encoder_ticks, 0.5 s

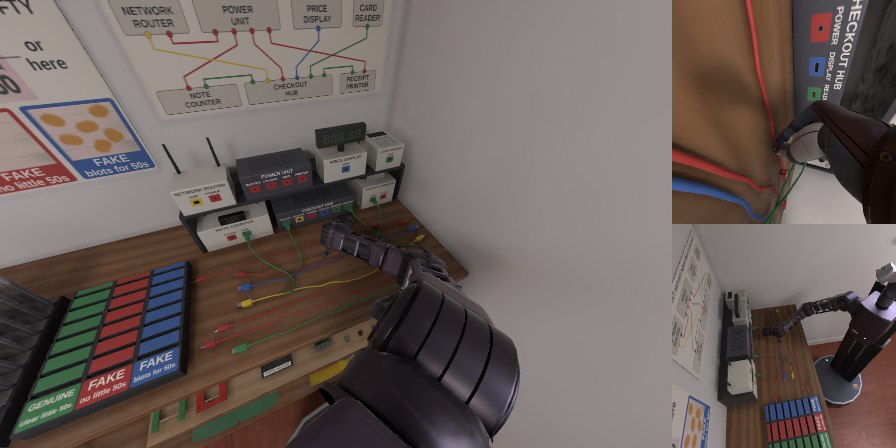R joints 7 49 -14 82 -8 -73 31, 403 -550 12, -35 -62 -70, 87 -50 1, 0, tips 13 37 104, 15 45 106, 5 37 58, -8 34 52, -17 33 47. Torso joints 700. Base. Head -52 45. Camera 99 -67 624, 44 -56 -71, -79 -61 0
2123,2602,1891,2979,1959,1212,2401,0,13,37,104,15,45,106,5,37,58,-8,34,52,-17,33,47,700,0,0,2048,1456,2559

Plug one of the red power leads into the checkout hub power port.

2142,2592,1877,3000,1959,1175,2395,0,14,47,99,16,31,100,5,37,53,-8,35,48,-18,34,43,699,0,0,2048,1457,2559
